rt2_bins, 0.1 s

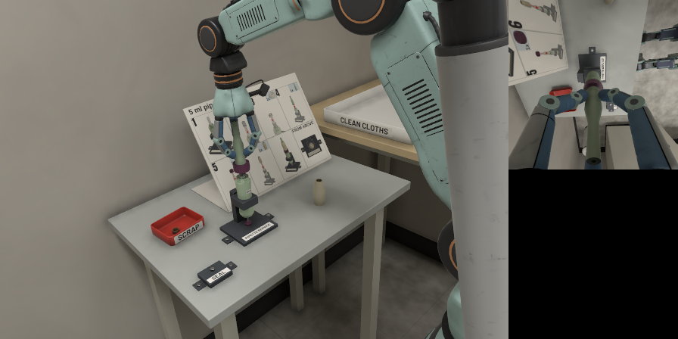R 492 -37 979, -1 -2 -100, -76 65 0, 20, tips 0 -17 146, 15 9 147, -17 9 146. Base. Camera -106 541 1351, 62 -64 -46, -75 -65 -10

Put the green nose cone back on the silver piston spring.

0 128 128 124 128 128 128 247 128 128 128 128 128 128 128 128 128 128 128 128
